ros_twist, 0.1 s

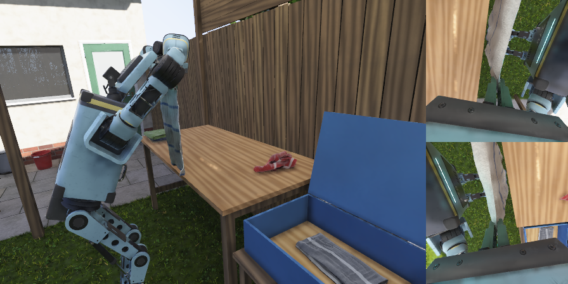R 370 -136 712, -17 1 -99, 99 -1 -17, 4. L 372 116 711, -18 0 -98, -98 3 18, 5. Base. Camera -41 -1283 776, 45 85 -28, 87 -48 -6

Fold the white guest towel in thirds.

right_twist: {linear: {x: 0.000, y: 0.000, z: 0.000}, angular: {x: 0.00, y: 0.00, z: 0.00}}
right_gripper: {position: 0.004}
left_twist: {linear: {x: 0.000, y: 0.000, z: 0.000}, angular: {x: 0.00, y: 0.00, z: 0.00}}
left_gripper: {position: 0.004}
cmd_vel: {linear: {x: 0.002, y: -0.005}, angular: {z: 0.00}}
